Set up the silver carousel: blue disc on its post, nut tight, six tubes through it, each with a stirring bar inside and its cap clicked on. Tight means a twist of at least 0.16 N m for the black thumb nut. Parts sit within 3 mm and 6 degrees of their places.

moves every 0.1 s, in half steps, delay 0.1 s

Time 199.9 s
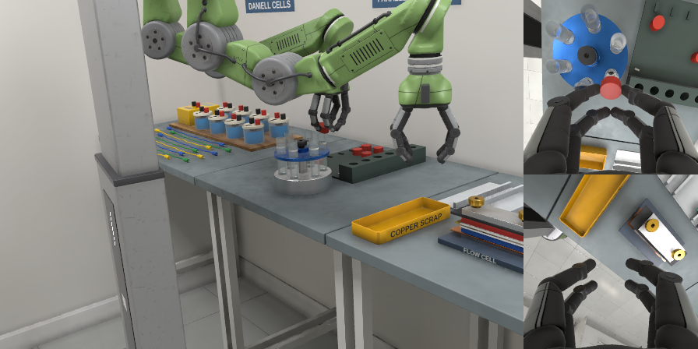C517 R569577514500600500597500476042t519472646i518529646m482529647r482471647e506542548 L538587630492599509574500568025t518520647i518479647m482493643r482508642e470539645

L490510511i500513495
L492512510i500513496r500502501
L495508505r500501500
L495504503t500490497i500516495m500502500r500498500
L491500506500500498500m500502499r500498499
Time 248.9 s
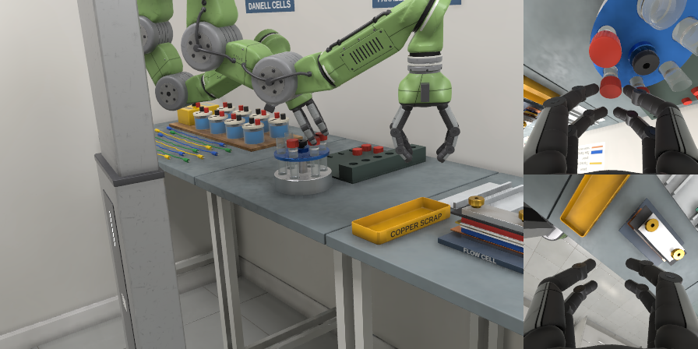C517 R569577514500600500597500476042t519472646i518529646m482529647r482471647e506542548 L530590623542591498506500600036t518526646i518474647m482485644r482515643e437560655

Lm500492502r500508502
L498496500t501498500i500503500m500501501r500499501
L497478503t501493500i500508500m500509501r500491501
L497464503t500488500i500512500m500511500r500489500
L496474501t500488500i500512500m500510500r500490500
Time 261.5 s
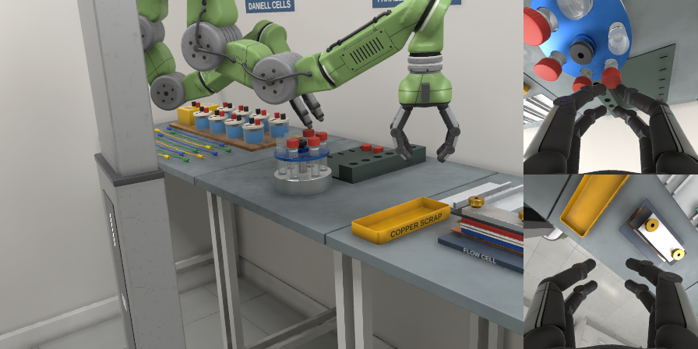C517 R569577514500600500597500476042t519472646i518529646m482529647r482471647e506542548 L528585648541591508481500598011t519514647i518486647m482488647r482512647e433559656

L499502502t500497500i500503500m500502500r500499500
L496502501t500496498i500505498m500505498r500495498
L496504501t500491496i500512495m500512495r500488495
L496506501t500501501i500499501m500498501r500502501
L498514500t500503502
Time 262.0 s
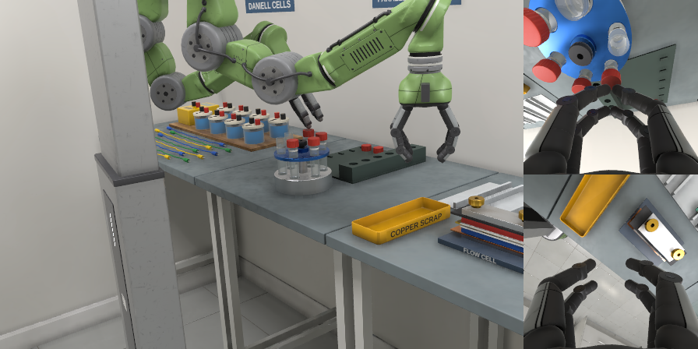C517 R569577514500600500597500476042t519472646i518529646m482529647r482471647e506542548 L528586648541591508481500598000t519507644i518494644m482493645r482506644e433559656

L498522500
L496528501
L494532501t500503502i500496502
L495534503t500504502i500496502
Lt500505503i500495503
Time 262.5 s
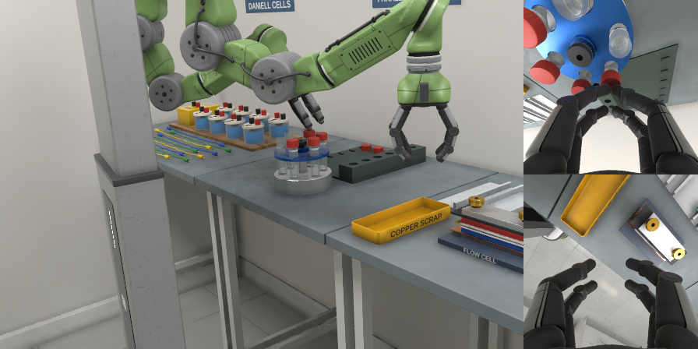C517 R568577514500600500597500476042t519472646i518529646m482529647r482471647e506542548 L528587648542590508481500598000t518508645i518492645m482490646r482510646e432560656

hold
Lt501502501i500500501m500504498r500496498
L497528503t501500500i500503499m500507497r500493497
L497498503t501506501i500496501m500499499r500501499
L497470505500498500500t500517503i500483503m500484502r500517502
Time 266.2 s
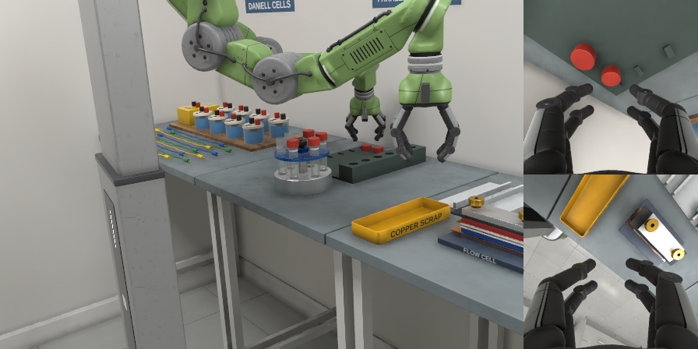C517 R569577514500600500597500476042t519472646i518529646m482529647r482471647e506542548 L576616714508591541402499520048t518532647i518468647m482467647r482533647e498540670

L498526500t500488500i500512500m500512500r500488500
L496516501t500497499i500504499m500504499r500497499
L496506501t500492498i500511497m500510497r500490497
Lt500487495i500519493m500517494r500483494
L496500501500502498500t500483494i500522491m500520492r500479492
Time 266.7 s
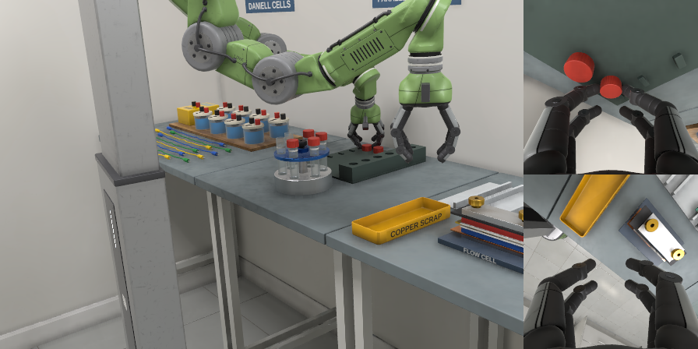C517 R569577514500600500597500476042t519472646i518529646m482529647r482471647e506542548 L576621714508591541402500520026t518521646i518479646m482483645r482518645e500538671

Lm500514494r500486494
L496498501500504500500t500483494i500524491m500508497r500492497
hold
L498496500500504500500
L498484500
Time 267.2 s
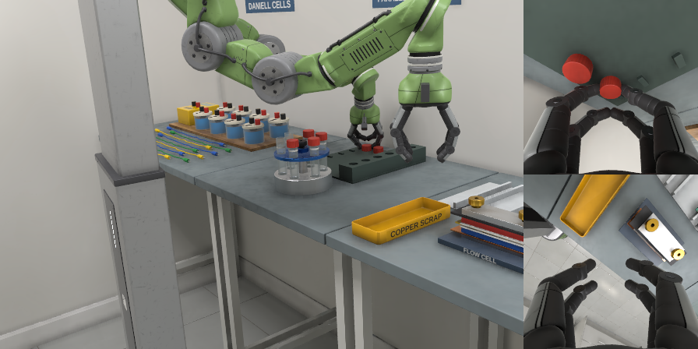C517 R569577514500600500597500476042t519472646i518529646m482529647r482471647e506542548 L576621714509591541403500523024t518519646i518479646m482494641r482506641e499540670

L496470499t500484494i500523492m500506498r500494498
L488458495498500500500
L480448486494502501500t500485495i500521493m500504499r500496499
L467444473490502502500t500487495i500520493m500503499r500497499
L455444460488502503500t500488496i500518494m500502499r500499499
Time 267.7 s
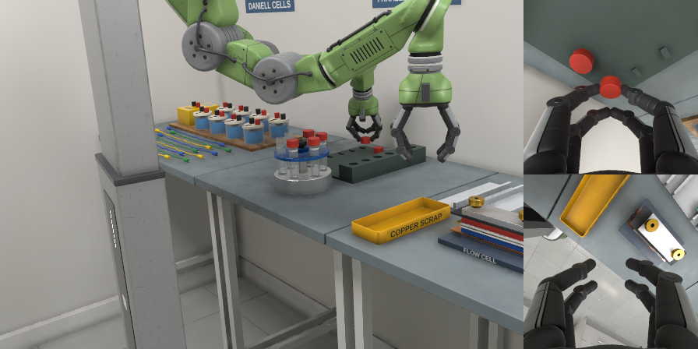C517 R569577514500600500597500476042t519472646i518529646m482529647r482471647e506542548 L574611712510592538403500525024t518519646i518479647m482494642r482506642e492545669

L442446449488502503500t500489497i500516495m500499500r500501500
L434448440488504503500t500490497i500514496m500498501r500502501
L430452435489504505500t500491497i500513496m500498501r500502501
L430458433489502505500t500492497i500512496m500497501r500503501
L427462432489502505500t500493497i500511497m500496501r500504501
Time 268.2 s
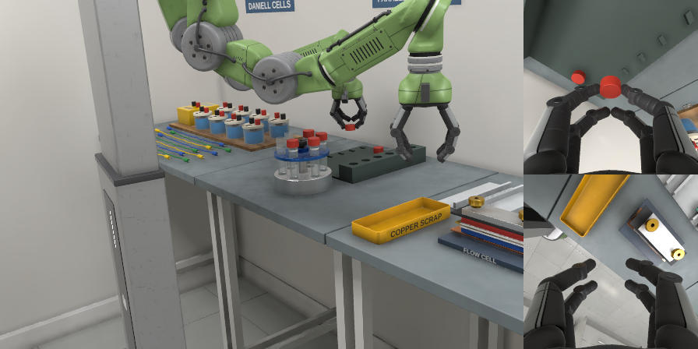C517 R569577514500600500597500476042t519472646i518529646m482529647r482471647e506542548 L558598697509595528404501528025t518520647i518479647m482492643r482509643e476553663

L425466432489502505500t500493498i500510497m500496501
L425468430489502507500t500491497i500512496m500499500r500501500
L425470430489502507500t500488496i500517494m500506498r500494498
L425472430489504505500t500485494i500521492m500510496r500490496
L425476430489504505500t500484494i500522492m500509496r500491496e442486483
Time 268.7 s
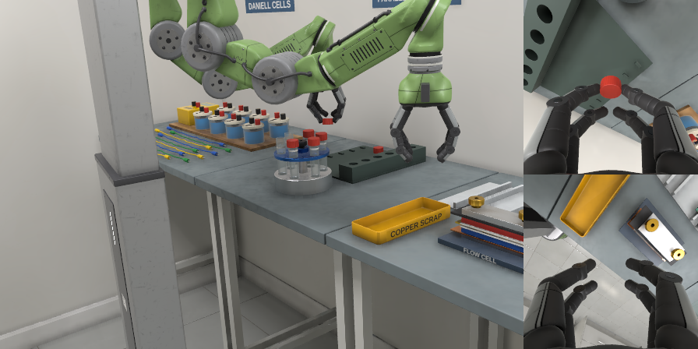C517 R569577514499600500597501476042t519472646i518529646m482529647r482471647e506542548 L539589678507598519405501530025t518520647i518479647m482492643r482509642e461555657

L427480430489502507500t500486495i500520493m500504499r500496499e439474486
L427482432487502507500t500487496i500518494m500502500r500498500e437468489
L433486438487502505500t500488496i500517494m500501500r500499500e441468494
L439492445489502505500t500489496i500515495m500499500r500501500e448472497
L450498455491502504500t500491497i500512496m500497501r500503501e456478498
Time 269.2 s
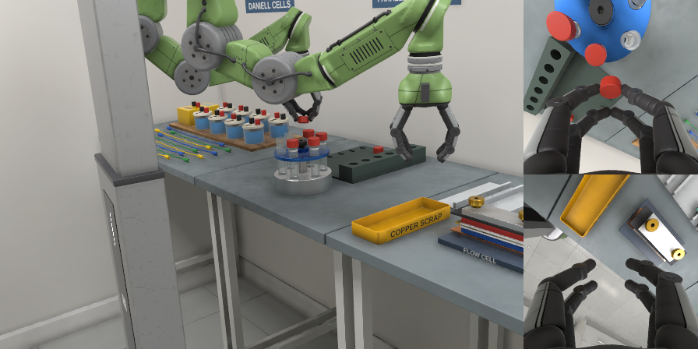C517 R569577514500600500597500476042t519472646i518529646m482529647r482471647e506542548 L521584660504599509405501533025t518520647i518479647m482493643r482507642e445548655

L460504465493502504500t500493498i500510498m500495502r500505502e467484500
L476510479e480492501
L487514491i500511497
L493510498i500511497
L496504499498500500500i500510497m500499500r500501500
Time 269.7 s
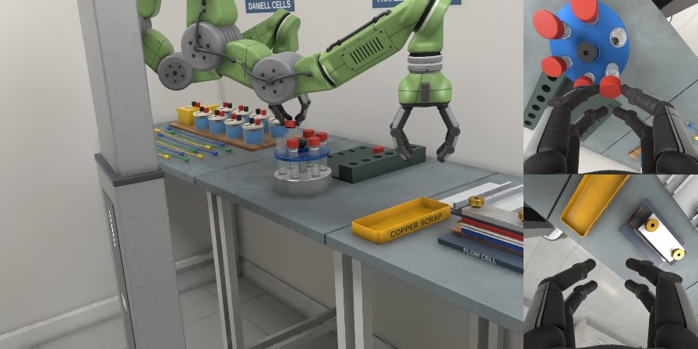C517 R569577514500600500597500476042t519472646i518529646m482529647r482471647e506542548 L514586653502600506406500534026t518520647i518478647m482489644r482512644e439546655

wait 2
Lt500492497i500512496m500501499r500499499
Lt500491497i500513496m500502499r500497499
Li500514495m500503499r500497499
Lt500489496i500517494m500505498r500495498
Li500516495m500504499r500497499
Lt500490497i500515495m500501500r500499500
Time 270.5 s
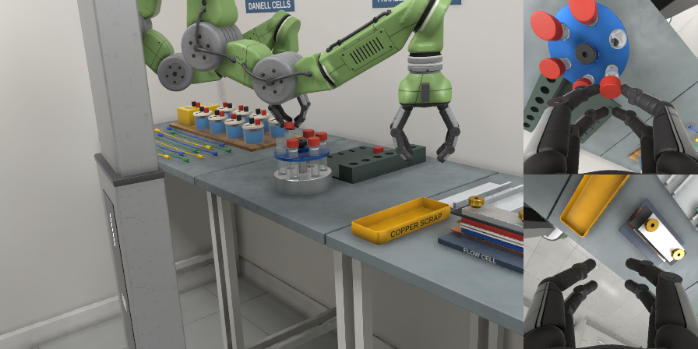C517 R569577514500600500597500476042t519472646i518529646m482529647r482471647e506542548 L514586653502600505406500534025t518520647i518479647m482492643r482508642e439547655

Lt500491497i500513496m500498501r500502501
L494504500t500492497i500512496m500497501r500503501
L491510498t500493498i500510497m500496501r500504501
L493510498m500496501r500504501
L496506499t500492498i500511497m500499501r500501501
L497504497t500490496i500514495m500503499r500497499
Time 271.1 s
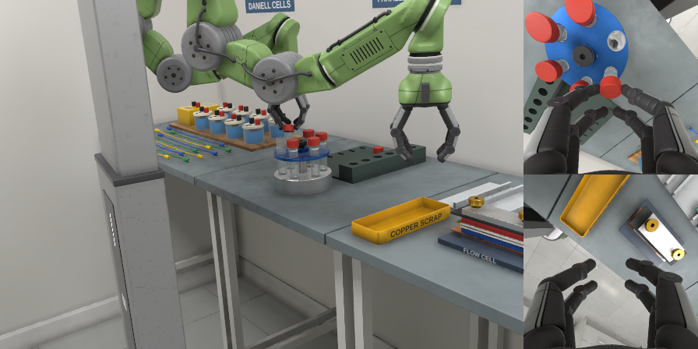C517 R569577514500600500597500476042t519472646i518529646m482529647r482471647e506542548 L513588652502600505406500534025t518520647i518479647m482488644r482512644e438548655

L495502495502500500500t500489496i500516495m500505498r500495498
L494498491514500497500i500515496m500503499r500497499
L493496489527500491500t500491497i500514496
L493498489534500487500i500513496m500499501r500501501
L492498492533500485500t500492498i500512496m500497501r500503501
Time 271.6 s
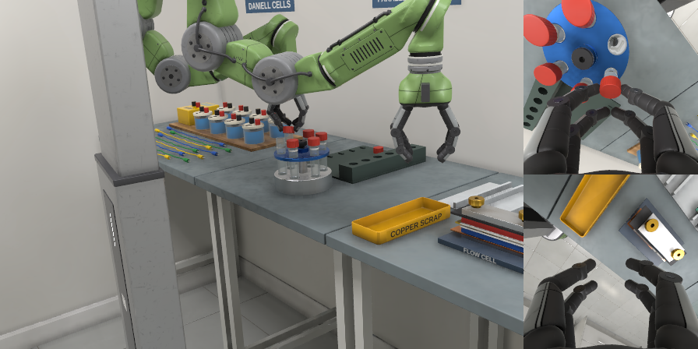C517 R569577514500600500597500476042t519472646i518529646m482529647r482471647e506542548 L513588650506598518406500534025t518520647i518479647m482492643r482509643e436548655

L494498493532502488500t500493498i500510497m500496501r500504501
L497500495528502489500t500494498i500509497m500496501r500504501
L498504499517500494500m500496501r500504501
L496508501t500493498i500510497m500499501r500501501
Lt500490497i500514496m500504499r500496499
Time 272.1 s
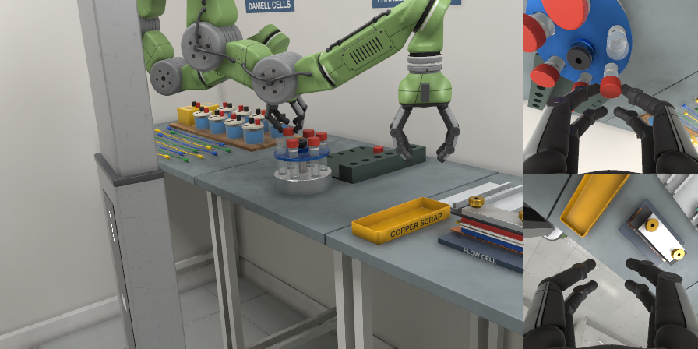C517 R569577514500600500597500476042t519472646i518529646m482529647r482471647e506542548 L512588650514591540406500534026t518520647i518479647m482487644r482513644e435550656

Lt500488496i500517494m500507497r500493497
Li500516495r500494498
Lt500491497i500513496m500501500r500499500
L499500502t500494498i500509497m500498501r500502501
L499502502t500498499i500503499m500499500r500501500
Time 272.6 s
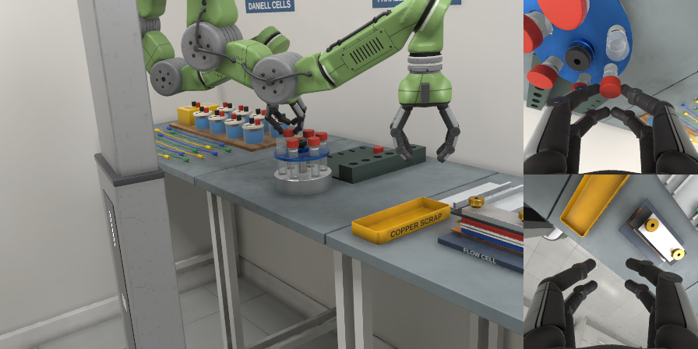C517 R569577514500600500597500476042t519472646i518529646m482529647r482471647e506542548 L512589650514591540406500534025t518520647i518479647m482492643r482508643e435550656

L498504500t500501500i500499500
L496504501t500501500i500499500m500499500r500501500
L496504501t500502500i500499500m500498500r500502500
L497504503t500502500i500498500m500497500r500503500
Lt500505500i500495500m500491501r500509501
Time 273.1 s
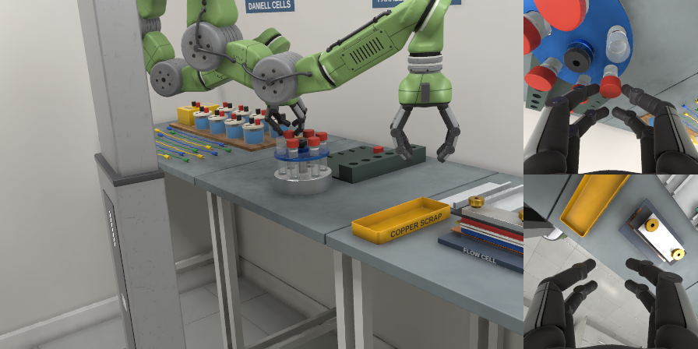C517 R569577514500600500597500476042t519472646i518529646m482529647r482471647e506542548 L512590650514591539406500534030t518523647i518476647m482490643r482511643e435550656

Lm500487503r500512503
L498500500i500499500m500488503r500512503
Lm500492502r500508502
Lt500500499i500501499m500495501r500505501
L496496501t500496500i500504500m500501501r500498501
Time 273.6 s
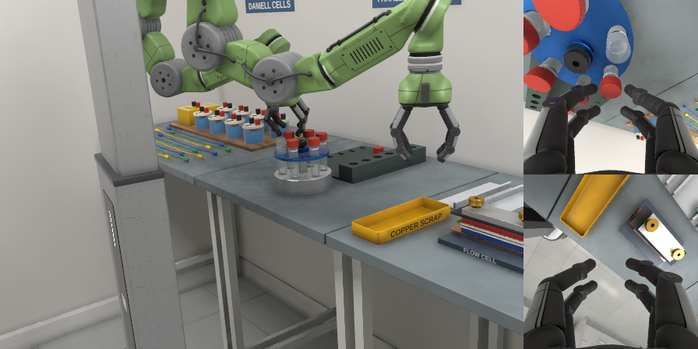C517 R569577514500600500597500476042t519472646i518529646m482529647r482471647e506542548 L512590650514591539406500534037t518527647i518473647m482476646r482524646e435550656

L496478501t500490500i500509500m500508501r500492501
L498462500t500488500i500512500m500511500r500488500
L498472500t500491500m500512500r500489500
Lt500495497i500510496m500505497r500494497
Lt500489494i500520491m500510494r500489493
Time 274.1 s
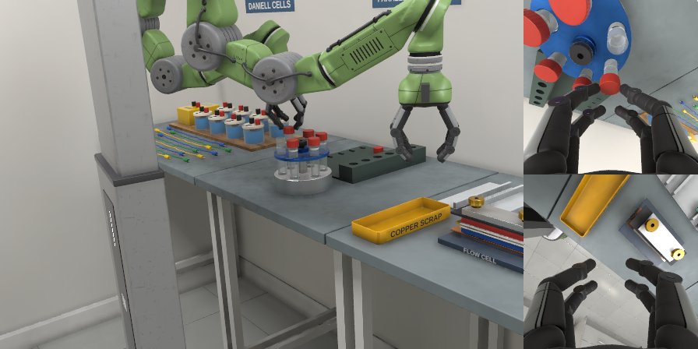C517 R569577514500600500597500476042t519472646i518529646m482529647r482471647e506542548 L512585650514591539406500534026t518520648i518477648m482487646r482512646e436548656

L498502500t500484492i500526488m500515491r500484491
Li500524490m500512494r500488494
L496502501i500523490
L496504501m500507497r500493497
L498506500
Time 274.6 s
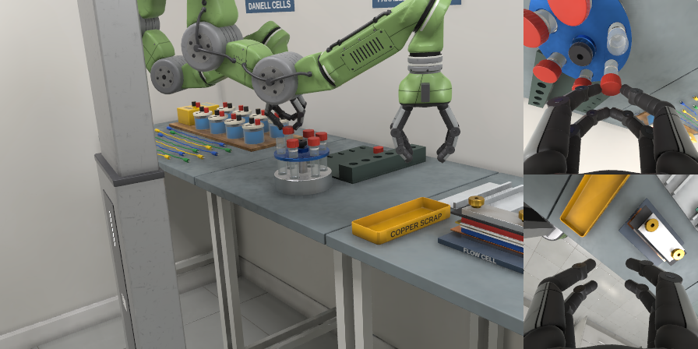C517 R569577514500600500597500476042t519472646i518529646m482529647r482471647e506542548 L512586650514591540406500534025t518520647i518479647m482493641r482505641e435549656

L498514500
L497522503
L497522503
L498518500
L496514501
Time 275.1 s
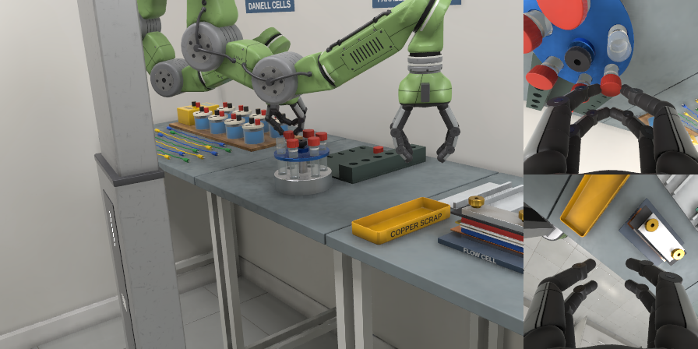C517 R569577514500600500597500476042t519472646i518529646m482529647r482471647e506542548 L513590650514591539406500534024t518520646i518480646m482493642r482505641e435551656

hold
hold
L497512503
L497516503
hold
